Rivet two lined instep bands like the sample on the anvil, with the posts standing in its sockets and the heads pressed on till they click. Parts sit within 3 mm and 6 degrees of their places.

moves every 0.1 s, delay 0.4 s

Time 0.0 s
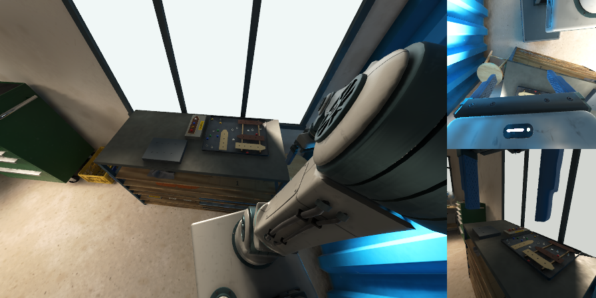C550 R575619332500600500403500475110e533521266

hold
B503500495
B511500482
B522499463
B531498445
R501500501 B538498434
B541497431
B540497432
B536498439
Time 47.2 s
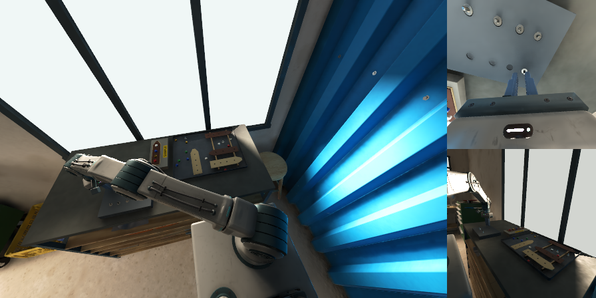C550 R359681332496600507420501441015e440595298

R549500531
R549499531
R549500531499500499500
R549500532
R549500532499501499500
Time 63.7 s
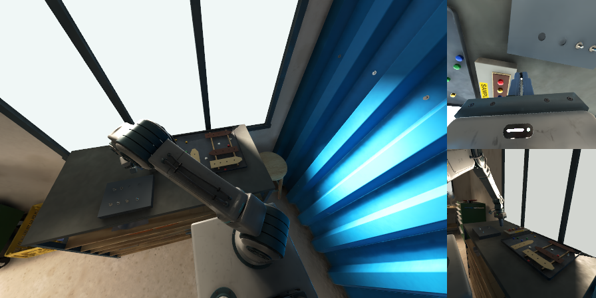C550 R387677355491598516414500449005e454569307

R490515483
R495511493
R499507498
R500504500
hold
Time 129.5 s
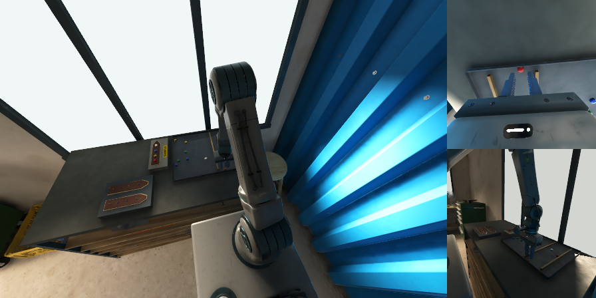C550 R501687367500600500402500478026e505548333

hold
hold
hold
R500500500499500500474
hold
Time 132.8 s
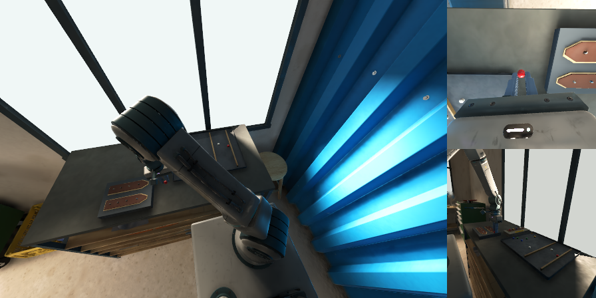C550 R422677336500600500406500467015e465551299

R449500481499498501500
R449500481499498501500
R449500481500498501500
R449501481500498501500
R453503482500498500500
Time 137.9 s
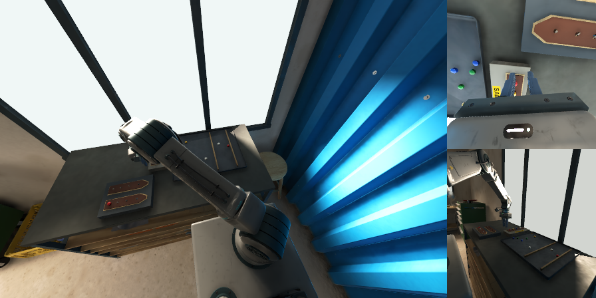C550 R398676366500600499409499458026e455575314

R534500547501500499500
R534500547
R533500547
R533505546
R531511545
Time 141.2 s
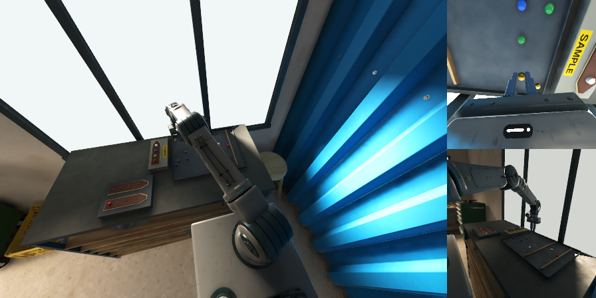C550 R431681415500600500409500458015e473591344

R472500455
R472500455
R472499454
R472500454
R472500454499499500500
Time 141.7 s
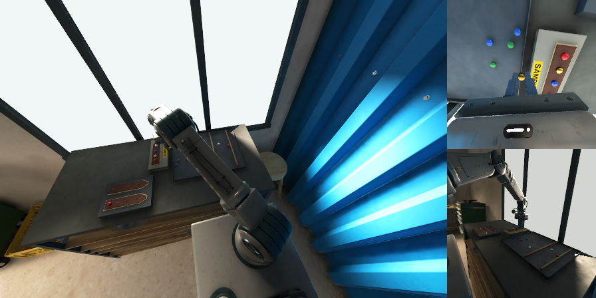C550 R416677390500600500410500457015e465577330

R472500454
R472499454
R472500454
R471500454
R471500454
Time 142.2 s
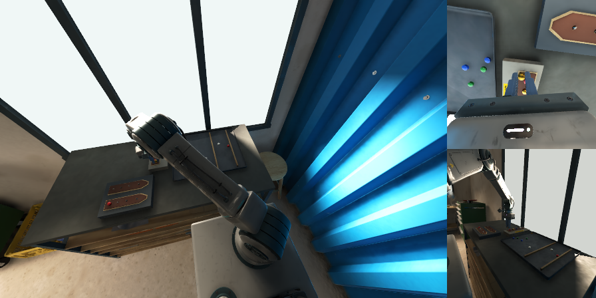C550 R402677366500600500410500457015e458572316

R471500453
R472500454
R472500454500499500500
R473501455
R475503458
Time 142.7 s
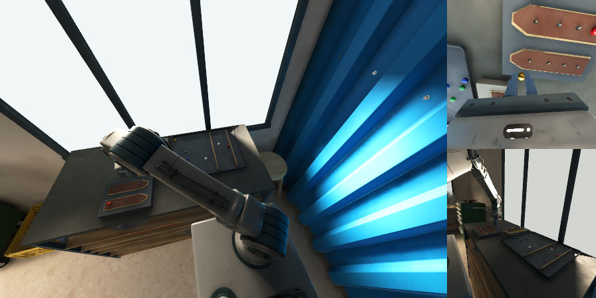C550 R389677345500600500410500457015e451571303

R477506463
R483509473
R489510482
R496509492
R499506497
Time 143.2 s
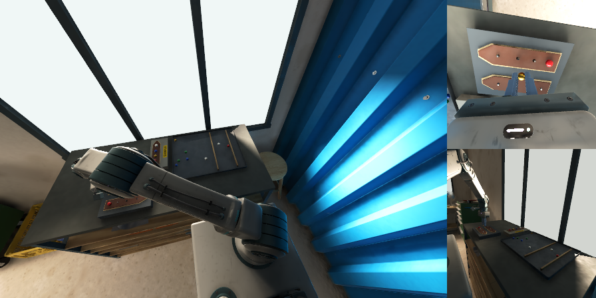C550 R374677319501600500410501456015e445575291

R500503500
hold
hold
hold
R500502500
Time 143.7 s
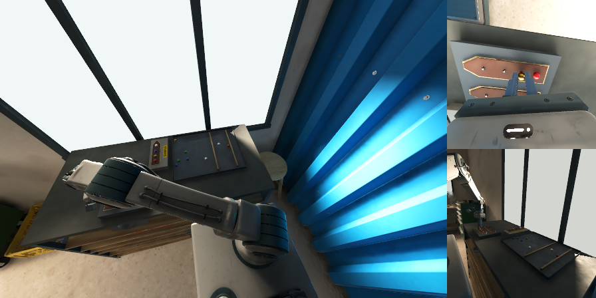C550 R370682313501600500410500456015e442580287

R500505499
R500508499
R500510500e496507496
R501511500e495508497
R500513500e497508499
hold
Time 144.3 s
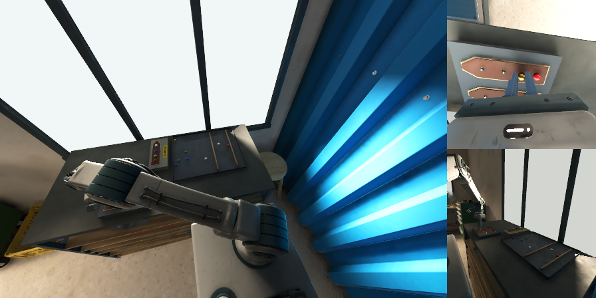C550 R370683313501600500410500456015e442581287

hold
R501504500
R501501500
R501500500
hold
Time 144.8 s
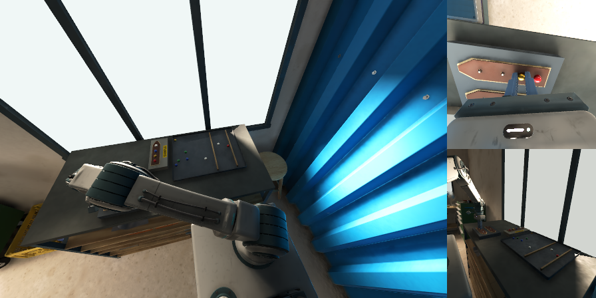C550 R369685313500600500410500456015e440582286

hold
R500500500500500500510
R500500500500500500509
hold
R501500501
R501496501
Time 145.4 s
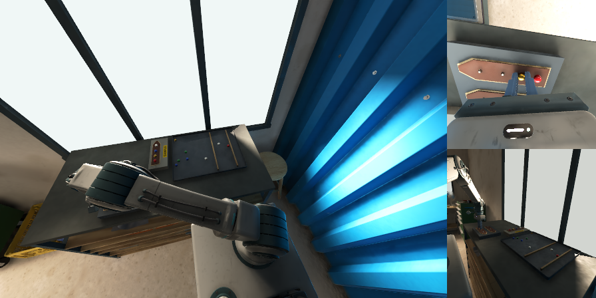C550 R370685312500600500410500456017e441582286

R500490501
R505484505
R513481513
R524483523500500500503
R533488532
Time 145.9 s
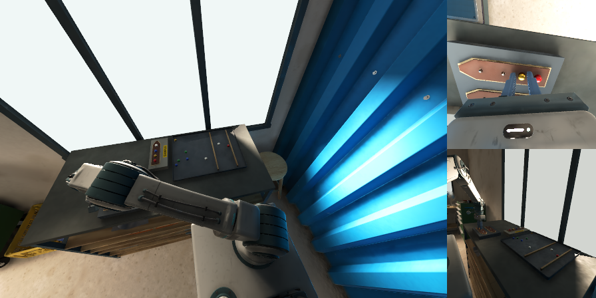C550 R370684313500600500410500456024e441582286

R538494536
R540498539
R540499538
R540500538
R539500537
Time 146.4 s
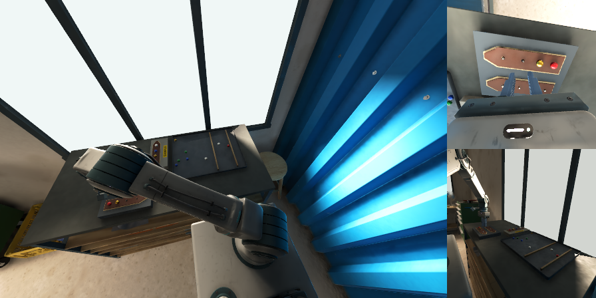C550 R381677323500600500410500456027e446572290

R539500538
R539500538
R539499538500499500500
R540500538
R540500538
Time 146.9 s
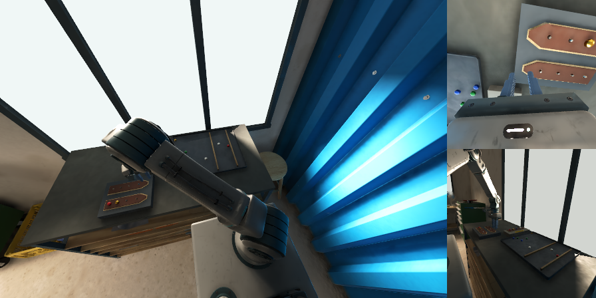C550 R401677343500600500410500456027e455563301

R540500539
R540500538
R539503538
R539507538
R534515533e511510523
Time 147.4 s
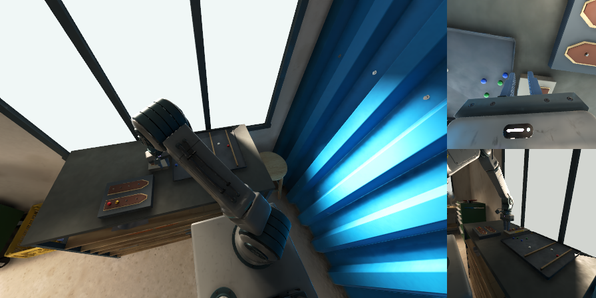C550 R421676363500600500411500455027e465560313

R527523526e505515521
R516527515
R507525507
R501520501
R500515500
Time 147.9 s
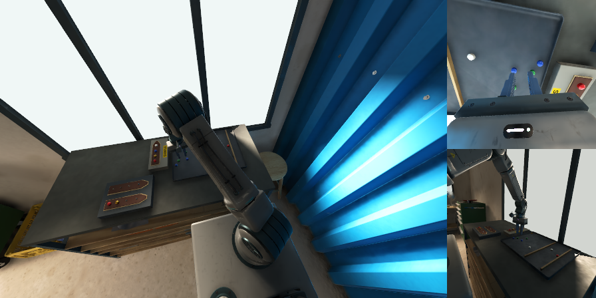C550 R439681381500600499411500455027e473561326

R500510500
R500506500
R500503500
hold
hold
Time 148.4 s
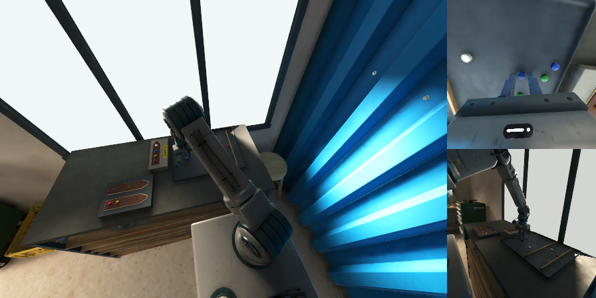C550 R442692384500600500411500455027e473569332

hold
R501499500500500500474
hold
R500500500
hold
hold
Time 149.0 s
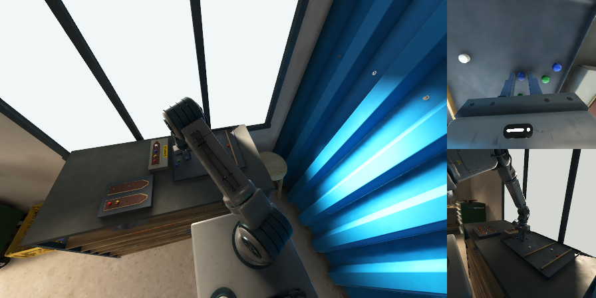C550 R442693384500600500411500455027e472570332

hold
R501493500
R500486499
R496476495
R490470489
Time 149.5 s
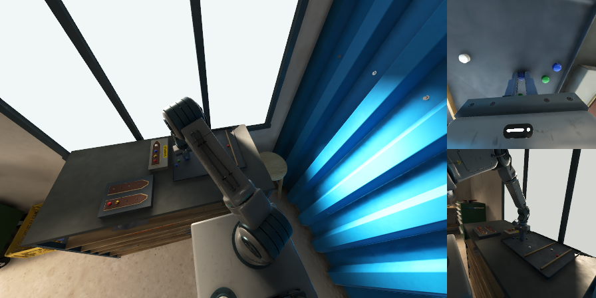C550 R442693384500600500411500455015e472570332

R480468479
R472473469
R466484463
R463493461
R463499460
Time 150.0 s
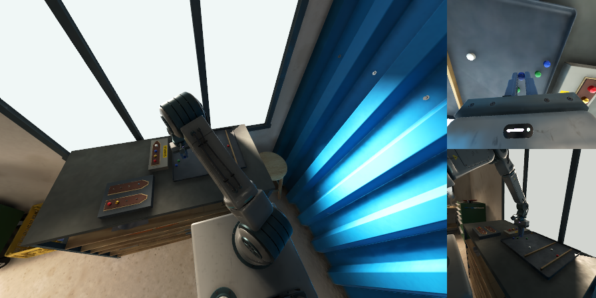C550 R441684382500600500411500455015e473564328

R463500460500499500500
R464500460
R463500460
R463500460
R462500460
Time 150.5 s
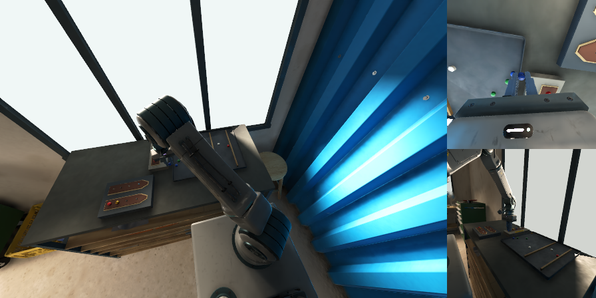C550 R422677362500600500411500455015e467559315

R463500460
R463500460
R463500460
R463501460e483513475
R466503463e484515477
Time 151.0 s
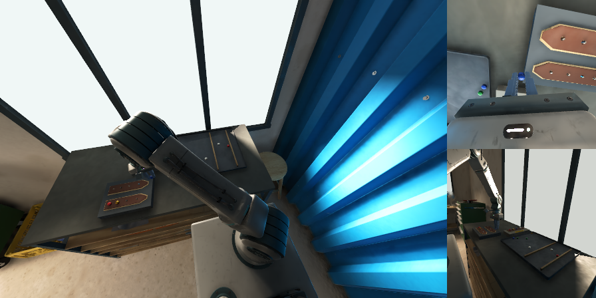C550 R403677341501600500411500454015e458561303

R471506468e486515481
R478508477
R485509485
R493509492
R498506497
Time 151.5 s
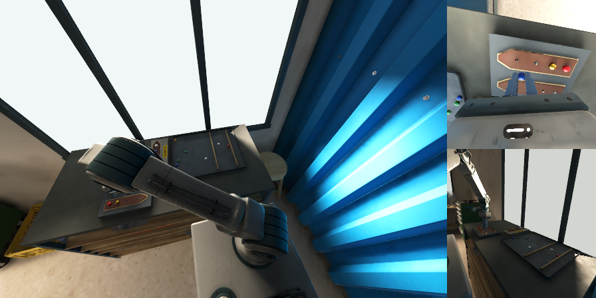C550 R385678321501600500411500454015e450567290

R501504500
hold
R500500500
hold
R500500500
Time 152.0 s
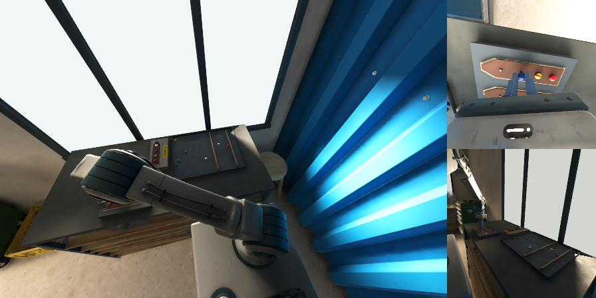C550 R380682315500600500411500454015e446572287

R500503500
R500505499
R500508499
R501509500
R501511500
R501513500
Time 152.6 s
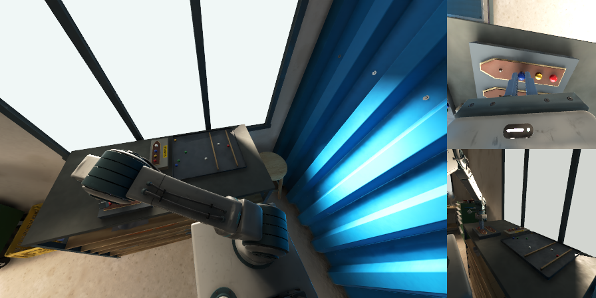C550 R380682315500600500411500454015e445573287

hold
hold
R501507500
R501504500
R501503500
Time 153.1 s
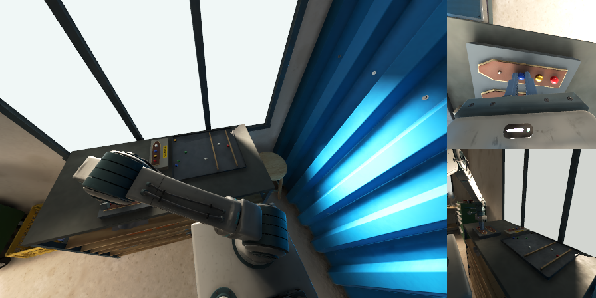C550 R379685315500600500411500454015e444574287

hold
hold
R501503500500500500510
R501503500500500500509
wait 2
R500495500
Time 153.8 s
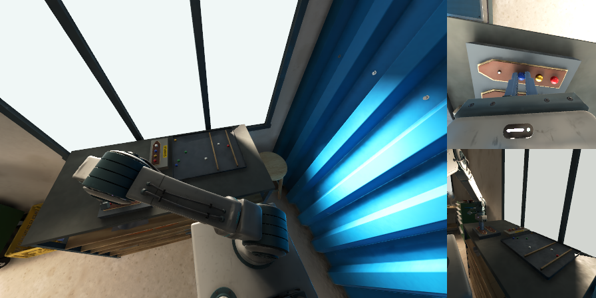C550 R379684315500600500411500454015e445574287

R500487500
R500485500
R501490500
hold
R500499500
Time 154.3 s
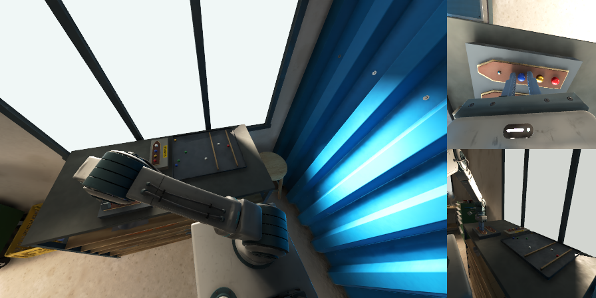C550 R380685315500600500411500454024e445574287

R500499500500500500477
hold
hold
hold
hold
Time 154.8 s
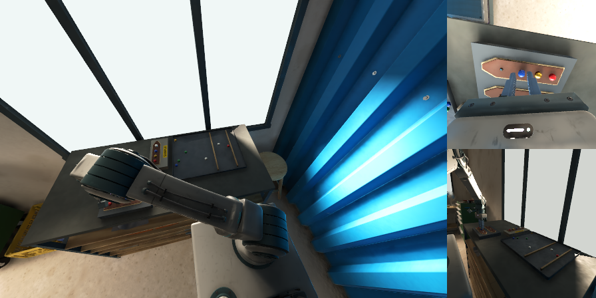C550 R380681315500600500411500454024e446571287

hold
R500503500
R500506500
R500509500
R501510500
R501512499
R501513499
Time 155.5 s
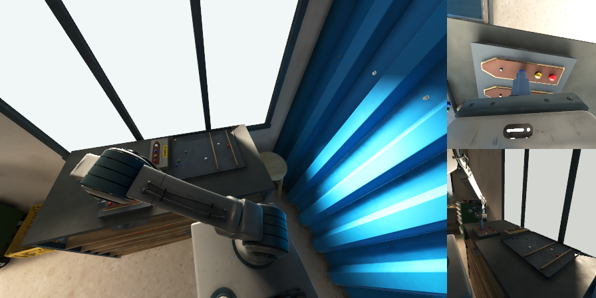C550 R380681315500600500411500454000e446571287

R501514499
hold
R502513499
hold
R502508499
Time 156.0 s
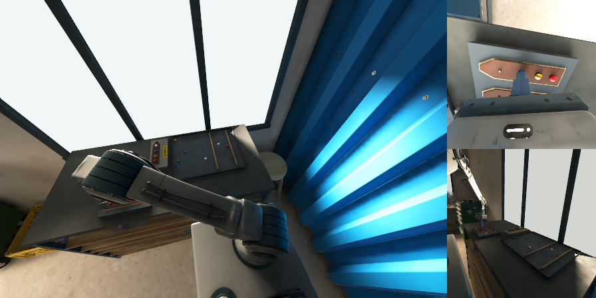C550 R379683315499600500411499454000e445573287

R502503499
R502502499
hold
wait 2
R501496500
R503490501
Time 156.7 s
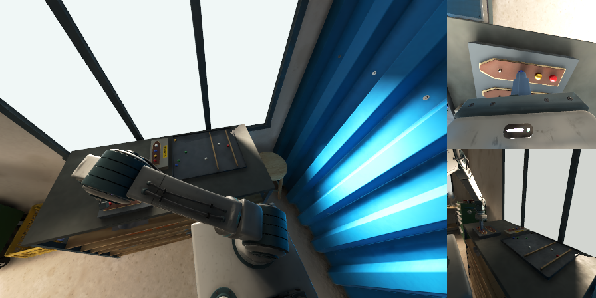C550 R380683315500600500411500454000e445572287

R512485509
R524486517500500500526
R534490526
R541495531
R544498534
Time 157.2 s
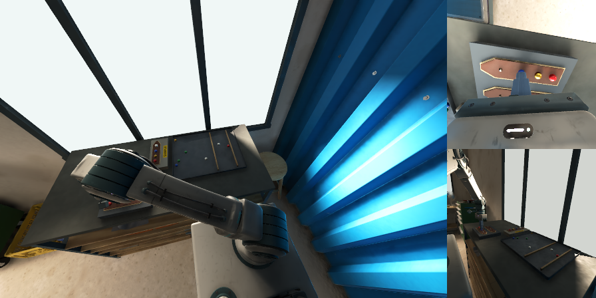C550 R380682315500600500411500454000e446571287

R545500534
R545500533
R545500533500501499500
R544500533
R544500533e518491519
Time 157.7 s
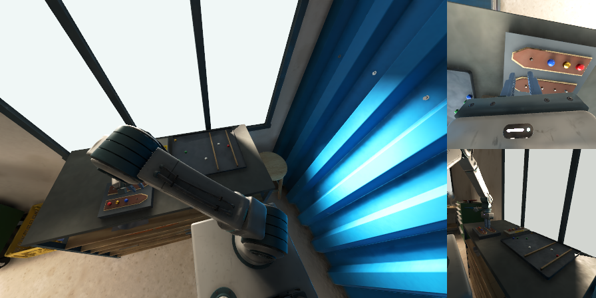C550 R397677328500600500411500454026e455561294

R544500533500500500500e519492519
R545500533e520493520
R545500534e521494522
R545499534e521495522
R545500533
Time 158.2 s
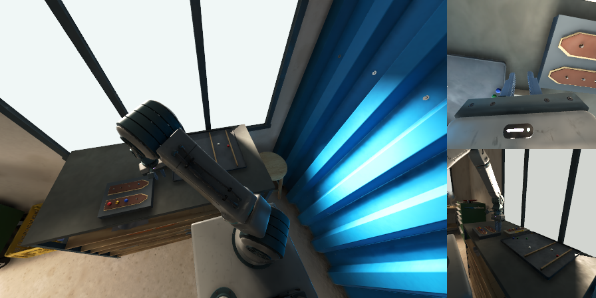C550 R420677346500600500411500455026e464554305

R545500534500501500500
R545500534
R545501534
R544505532
R542511531
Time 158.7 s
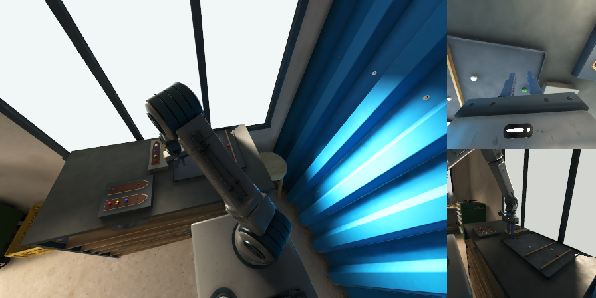C550 R442677363500600500411500455026e475551316

R534519525
R525526519
R512526510
R504523504
R500517499
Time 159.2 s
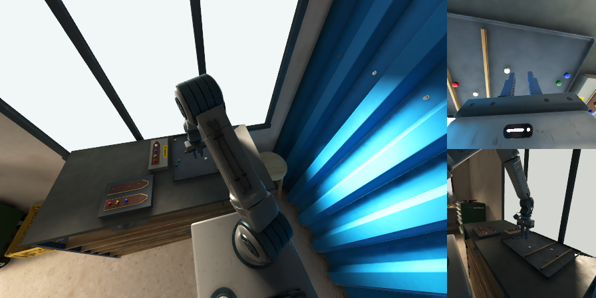C550 R465679380500600500411500455026e487553328

R500513499
R500508500
R500504500
R500502500
hold
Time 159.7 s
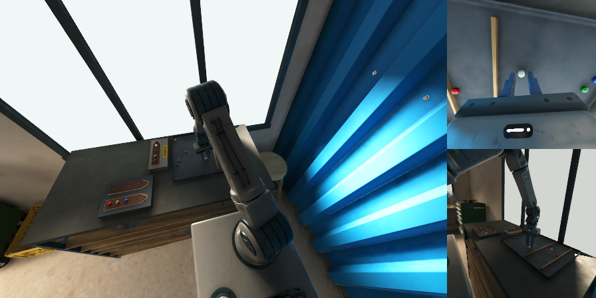C550 R471691385500600499410500455026e488560337

hold
hold
R500499500500500500474
hold
hold
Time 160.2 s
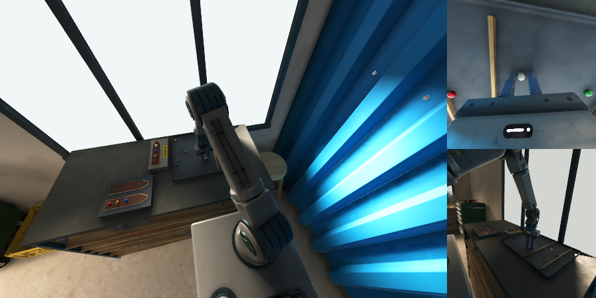C550 R471693385500600500410500455026e488562338

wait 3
R500494500
R499486499
R495476496
R489470491
R478469482
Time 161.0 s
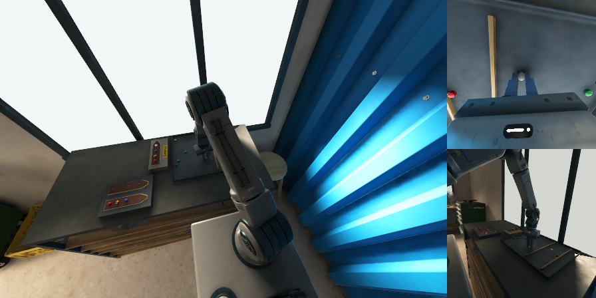C550 R471693385500600500410500455015e488562338

R468474473
R462484468
R459493466
R458498465500501500500
R457499465
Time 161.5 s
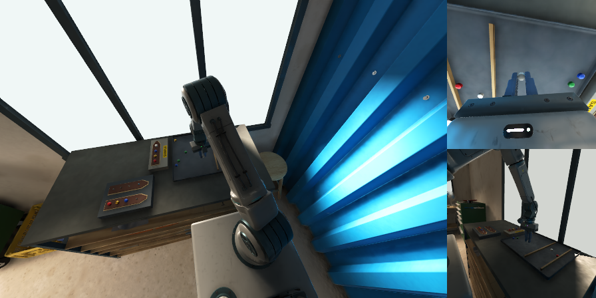C550 R467681381500600500410500455015e487554330

R458500465e476502475
R458500466
R458500465
R458500465
R458500465
